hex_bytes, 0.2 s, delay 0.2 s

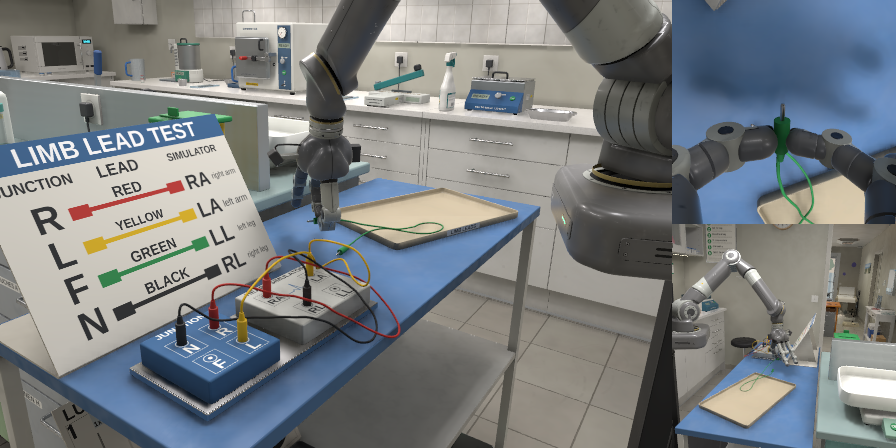R -23 342 1000, -4 99 16, -25 -17 95, 6, tips 0 -17 157, 30 100 174, 0 12 160, -30 102 174. Base. Camera 409, 0 33 94, 100 -1 0

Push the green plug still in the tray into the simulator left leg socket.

8FE5CA72E775750ABEFFF800800800800800800800800800800800800800800800
